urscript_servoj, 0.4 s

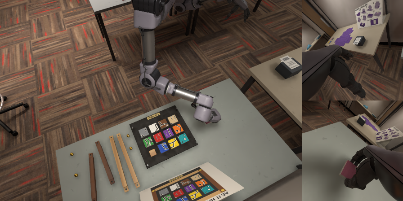R joints 0 18 87 47 -65 -56, 433 -311 71, -1 -1 -100, 68 74 -1, 47, tips 15 15 124, 23 77 125, 5 76 125, -12 41 57, -27 39 53. L joints -7 20 133 9 -90 22, 410 340 311, 0 -1 -100, -98 -18 0, 96, tips 15 12 123, 26 -105 124, 5 -106 125, -16 -106 122, -40 -102 103. Torso joints 647. Base. Camera 304 -801 1031, -22 44 -87, 92 38 -5
servoj([0.0009, 0.3108, 1.5206, 0.8235, -1.1263, -0.9726]) # right
rq_move(130) # right
set_thumb([0.015, 0.015, 0.124]) # right
set_index([0.023, 0.077, 0.125]) # right
set_middle([0.005, 0.076, 0.125]) # right
set_ring([-0.012, 0.041, 0.057]) # right
set_little([-0.027, 0.039, 0.053]) # right
servoj([-0.1205, 0.3558, 2.3266, 0.1570, -1.5631, 0.3886]) # left
rq_move(0) # left
set_thumb([0.015, 0.012, 0.123]) # left
set_index([0.026, -0.105, 0.124]) # left
set_middle([0.005, -0.106, 0.125]) # left
set_ring([-0.016, -0.106, 0.122]) # left
set_little([-0.040, -0.102, 0.103]) # left
set_torso([0.647])
set_base([0.000, 0.000, 0.0000])

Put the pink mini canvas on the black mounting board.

servoj([-0.2929, 0.3707, 1.6951, 0.4289, -0.7532, -0.1153]) # right
rq_move(170) # right
set_thumb([0.016, 0.032, 0.121]) # right
set_index([0.022, 0.068, 0.124]) # right
set_middle([0.005, 0.067, 0.123]) # right
set_ring([-0.012, 0.042, 0.055]) # right
set_little([-0.027, 0.039, 0.051]) # right
servoj([-0.1201, 0.3526, 2.3263, 0.1525, -1.5634, 0.3852]) # left
